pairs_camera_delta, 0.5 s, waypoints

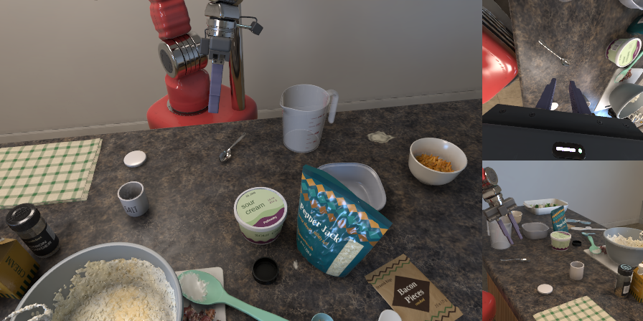R -69 -137 865, -12 92 36, 8 38 -92, 34. Camera 1547, -5 -71 -70

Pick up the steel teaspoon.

position x=+42 y=+20 z=+34 rotation rx=+7.1 ry=-38.9 rz=-15.9
